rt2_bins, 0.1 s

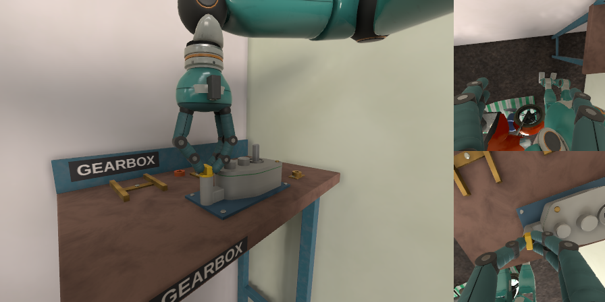R 437 -194 77, 0 -1 -100, -13 -99 1, 7, tips 0 -13 146, 12 10 147, -12 12 148. L 366 328 344, 0 0 -100, 0 -100 0, 126, tips 0 75 145, 12 -74 147, -12 -74 147. Base. Head -34 10. Camera 170 -53 149, 81 -56 -17, -57 -82 0

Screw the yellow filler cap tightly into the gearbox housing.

0 128 128 128 128 128 135 232 128 127 127 128 129 128 128 130 128 128 128 128 128 128 128 0 128 128 128 128 128 128 128 128 128 128 128 128 128 128
